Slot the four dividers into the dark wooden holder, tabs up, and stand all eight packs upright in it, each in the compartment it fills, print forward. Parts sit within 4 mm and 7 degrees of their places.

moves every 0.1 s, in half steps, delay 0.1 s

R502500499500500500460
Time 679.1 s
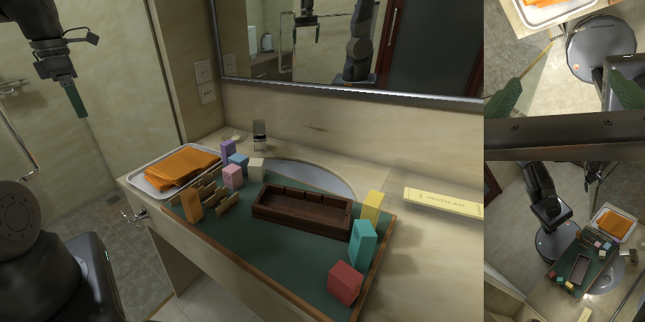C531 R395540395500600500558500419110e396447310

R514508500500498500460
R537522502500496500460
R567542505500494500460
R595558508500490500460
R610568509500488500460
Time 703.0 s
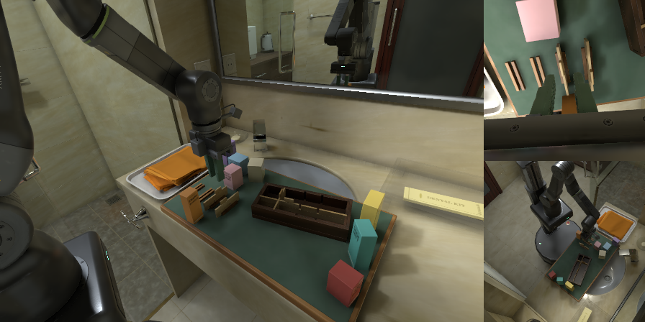C531 R474589380501600500573499432022e426458349

R497514499
hold
hold
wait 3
R501498497
hold
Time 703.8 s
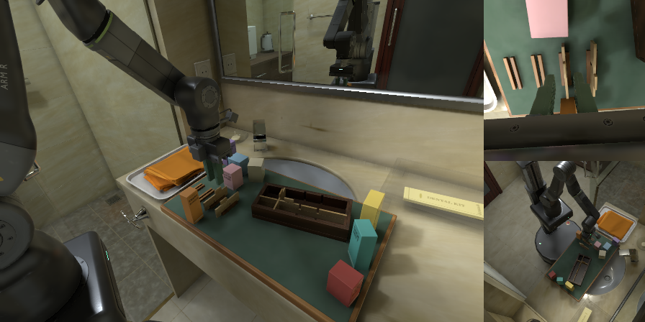C531 R474592380501600500576500435022e427459351

hold
hold
R500514500
R500528500
R499538498501500502500
R499540498
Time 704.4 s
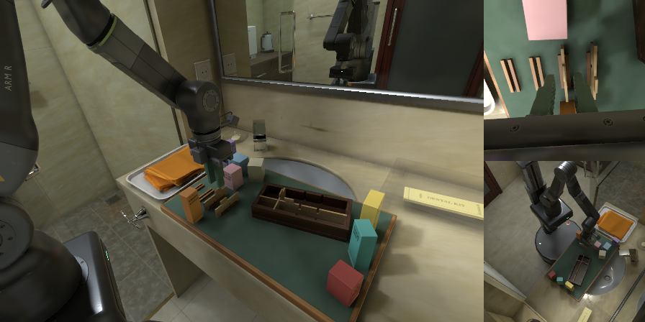C531 R474596380500600500576500435022e430461354

R499534498500500500500
R499524498
R499512498
hold
hold
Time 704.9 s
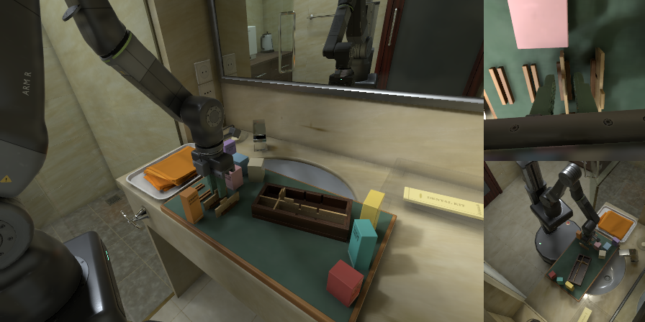C531 R474603380500600500576500435022e434464358

R499498498500500500478
hold
hold
hold
hold
hold
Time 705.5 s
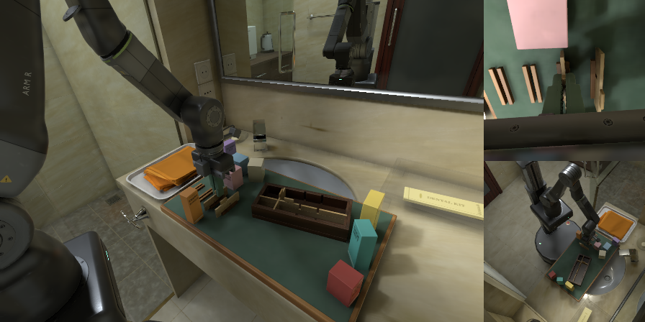C531 R474603380500600500576500435003e434464358

R497472499
R497440499
R499414498
R505404497
R527418490500496500500
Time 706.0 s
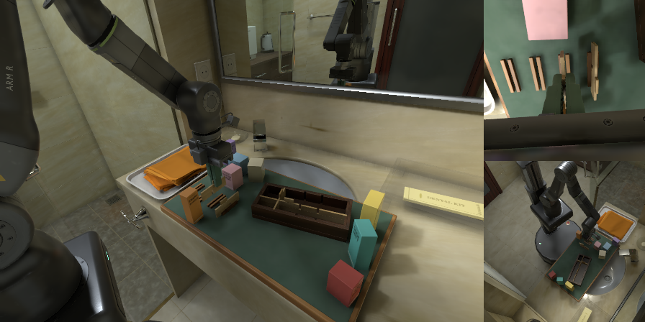C531 R474589380500600500576500435003e425457347

R555440479502492499500
R591466468502488499500
R616484462503484498500
R625494458502482496500
R625494458502484496500
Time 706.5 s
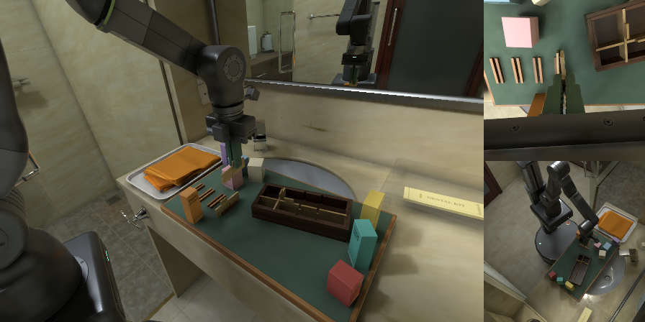C531 R496577373501600503582501443003e434458342

R621494459502484496500
R615498460502484496500
R591508468502488496500
R563522479503492498500
R531540490
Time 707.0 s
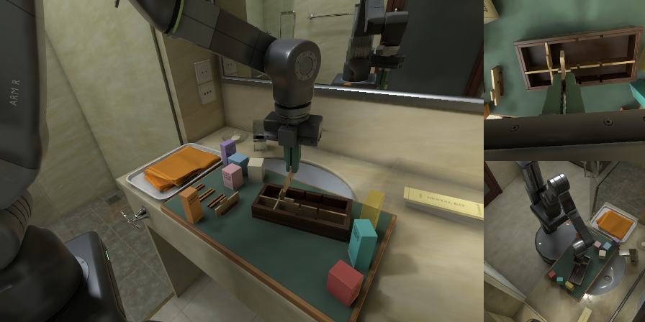C531 R526578362502600505589501455003e452467341

R508554497499498498500
R498552501
R497542499
R497524499
hold
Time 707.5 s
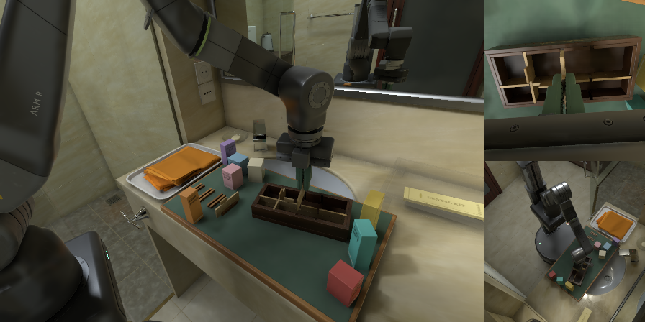C531 R528591362502600505590500456003e458472343

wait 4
R497498499
hold
hold
hold
R498502501
R498504501
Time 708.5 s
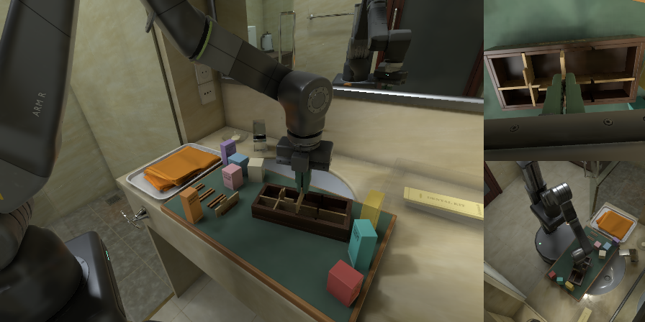C531 R528591362503600505590500456003e458472343

R497506499
R497508499
R496506498
R498502497
R498504497497500502500
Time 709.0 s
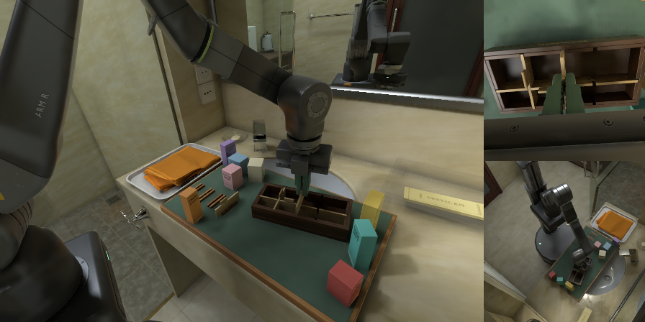C531 R528593362503600505590500456003e459473344

R498508501492502503500
R498512501492500503500
R498510501495500503500
hold
hold
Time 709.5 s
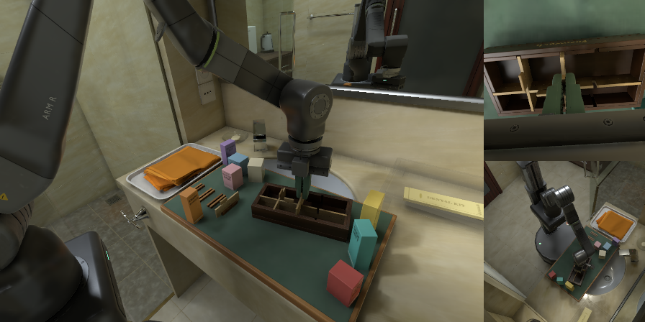C531 R528596362500600500590500456003e461475346

R497500499
hold
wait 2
R497504499
R497512499
R497516499
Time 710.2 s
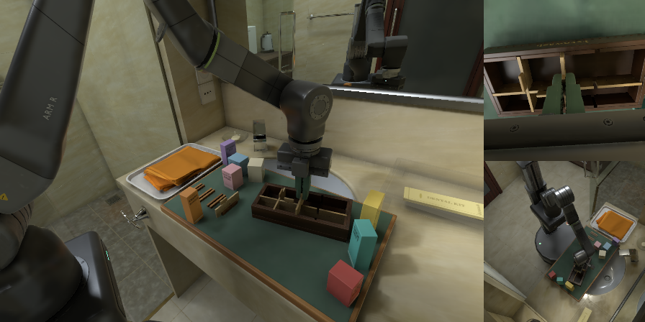C531 R528597362500600500590500456003e461476346

R498516501
R498510501
R497506499
hold
hold
